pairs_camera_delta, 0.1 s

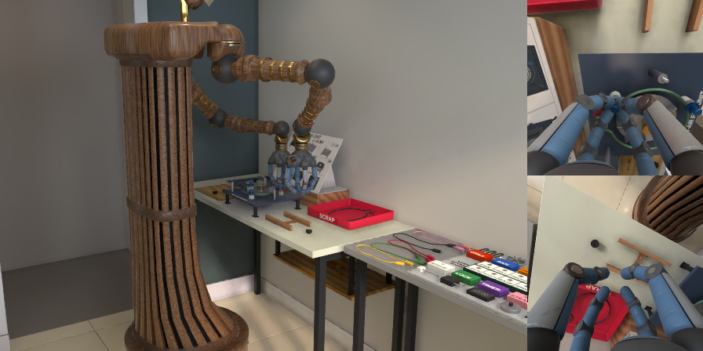R 165 63 2482, 0 98 22, -22 -22 95, 36, tips 0 -28 179, 27 0 178, 0 27 178, -28 0 179. L 89 45 2833, 0 98 22, -23 21 -95, 11, tips 0 14 178, 14 0 179, 0 -17 178, -16 0 179. Base. Camera 789, 0 -98 -22

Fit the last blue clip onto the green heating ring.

R: position x=+0 y=+0 z=+0 thumb thumb_x=+0 thumb_y=+0 thumb_z=+0 index index_x=+0 index_y=+0 index_z=+0 middle middle_x=+0 middle_y=+0 middle_z=+0 ring ring_x=+0 ring_y=+0 ring_z=+0 | L: position x=+0 y=+5 z=+1 rotation rx=-0.1 ry=+0.0 rz=-0.1 grip=-11 thumb thumb_x=+0 thumb_y=-7 thumb_z=-4 index index_x=-11 index_y=+0 index_z=-6 middle middle_x=+0 middle_y=+11 middle_z=-6 ring ring_x=+12 ring_y=-1 ring_z=-7 | base forward=+0 left=+0 turn_left=+0.0
